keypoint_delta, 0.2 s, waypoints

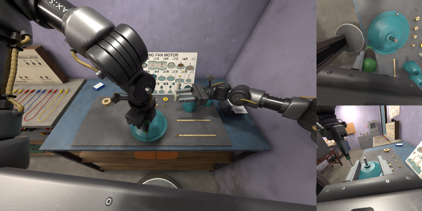R 107 370 374, -99 6 -9, -9 0 100, 50. L -53 374 215, 0 100 1, 46 -1 89, 29. Base. Head 6 50. Camera 588, 0 77 64, 100 0 0

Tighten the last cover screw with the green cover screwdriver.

R500500500500501501500500501 L499502499494501466505500533 B500500500
